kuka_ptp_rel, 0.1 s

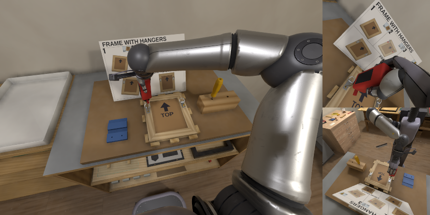R joints 134 29 59 106 -92 -66 82, 519 -27 222, 0 1 -100, 99 -12 0, 36, tips 5 14 104, 19 60 105, 5 64 105, -11 61 102. Torso joints 762. Base. Head -12 52. Camera 125 -17 578, 60 -13 -79, -21 -98 0

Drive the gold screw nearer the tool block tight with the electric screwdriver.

PTP_REL {A1 -0.23, A2 1.36, A3 0.23, A4 0.51, A5 0.16, A6 1.81, A7 -3.70}
GRIP(21.0)
